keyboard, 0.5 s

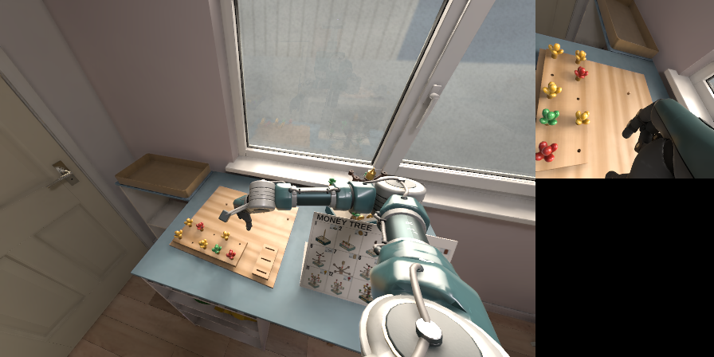R -86 535 393, 0 100 -4, -57 4 82, 29, tips 15 16 125, 15 78 125, 6 43 75, -10 40 66, -22 39 60. Base. Head -30 40. Camera 1617, 0 64 76, 100 0 0

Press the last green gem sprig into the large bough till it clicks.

> a97 f58 s32 i4 q18 x1
